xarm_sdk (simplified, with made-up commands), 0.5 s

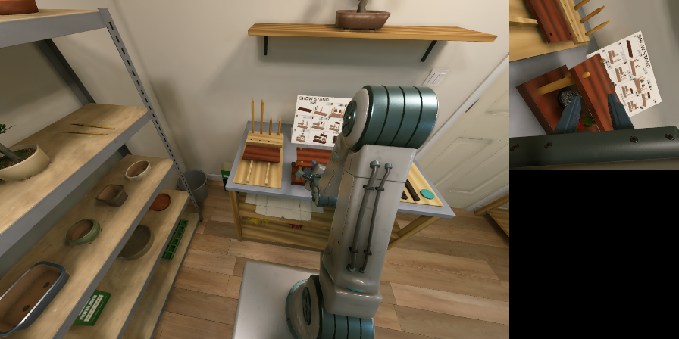R 571 -9 170, 94 6 -34, 34 -32 89, 39. Base. Camera 2 162 721, 68 10 -73, 15 -99 0
arm.set_servo_cartesian([571.0, -9.0, 170.4, 110.8, -18.8, 86.7])
arm.set_gripper_position(298)
base.move(0.0, 0.0, 0.0)

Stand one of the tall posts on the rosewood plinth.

arm.set_servo_cartesian([633.8, 74.0, 215.5, 145.2, -30.4, 62.4])
arm.set_gripper_position(308)
